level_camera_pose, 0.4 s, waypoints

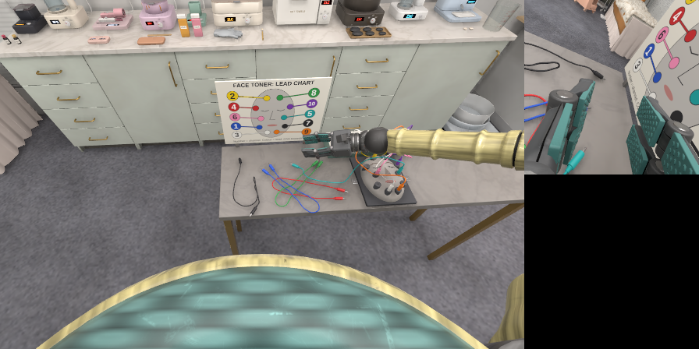R 168 662 624, -91 35 22, 14 -25 96, 44. Base. Camera 810, 0 80 60, 100 0 0
R542666406409535522514475596044 B500500500

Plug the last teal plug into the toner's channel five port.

R541686407418533548550500586044
